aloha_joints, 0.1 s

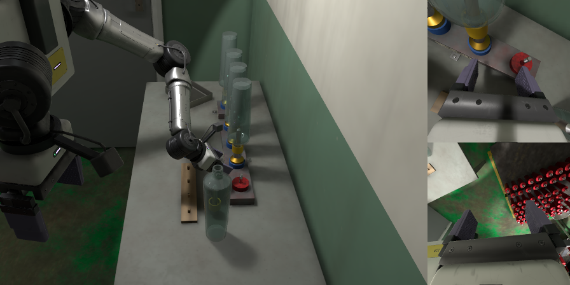R joints 5 107 9 114 111 -96 26, 363 -478 539, 0 0 -100, 0 -100 0, 94. L joints 53 32 -100 97 4 -87 -62, 511 192 92, 67 38 -63, 50 -87 0, 73. Torso joints 416. Base. Camera 627 -823 915, -11 80 -59, 99 15 2
[0.919, 0.551, -1.753, 1.693, 0.067, -1.522, -1.086, 0.78, 0.093, 1.859, 0.157, 1.994, 1.937, -1.676, 0.451, 1.00, 0.416, 0.000, 0.000, 0.000]

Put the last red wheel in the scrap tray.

[0.945, 0.457, -1.715, 1.523, 0.158, -1.411, -1.160, 0.78, 0.096, 1.858, 0.156, 1.994, 1.937, -1.677, 0.450, 1.00, 0.416, 0.000, 0.000, 0.000]
